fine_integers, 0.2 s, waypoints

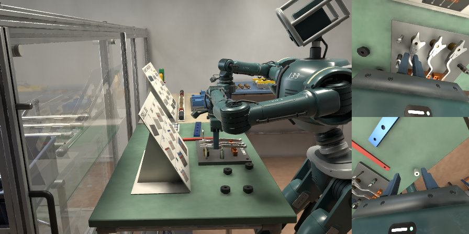R 301 -399 136, 1 -1 -100, -55 -84 0, 56. L 385 -35 61, 1 0 -100, -5 -100 0, 12. Base. Camera 505 1224 493, 3 -97 -24, -100 -2 -4
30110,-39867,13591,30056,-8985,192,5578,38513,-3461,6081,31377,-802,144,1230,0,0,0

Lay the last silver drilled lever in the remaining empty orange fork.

30111,-39863,13593,30057,-8983,192,5578,38514,-3460,5681,31374,-803,136,0,3,-7,0
